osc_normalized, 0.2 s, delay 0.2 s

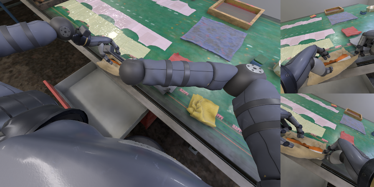R 406 171 921, 8 33 -94, 97 -25 0, 0, tips 15 46 123, 27 50 126, 3 43 124, -10 43 56, -22 42 51. L 444 299 933, -9 -42 -90, -98 21 0, 34, tips 15 -23 125, 24 -71 126, 6 -71 125, -10 -40 66, -21 -39 59. Base. Head 22 62. Camera 110 25 1347, 43 18 -88, 38 -93 0

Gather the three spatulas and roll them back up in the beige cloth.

[-0.005, 0.004, -0.001, 0.000, 0.000, 0.000, 1.00, 0.000, 0.000, 0.000, 0.000, 0.000, 0.000, 0.000, 0.000, 0.000, 0.000, 0.000, 0.000, 0.000, 0.000, 0.000, -0.022, -0.078, -0.047, -0.045, 0.008, -0.001, 0.30, 0.000, 0.000, 0.000, 0.000, 0.000, 0.000, 0.000, 0.000, 0.000, 0.000, 0.000, 0.000, 0.000, 0.000, 0.000, 0.000, 0.000, 0.000, 0.000, 0.000]
